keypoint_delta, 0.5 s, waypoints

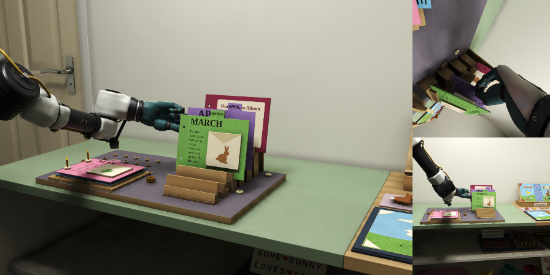R -49 253 1186, 84 17 -52, 48 21 85, 0, tips 16 40 124, 25 52 125, 9 52 124, -10 41 57, -22 41 52. Base. Camera 400, 0 23 97, 100 1 0

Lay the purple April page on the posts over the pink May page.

R481474517497497496501499504t503525488i495487494m497489494r500501499l500501499 B500500500
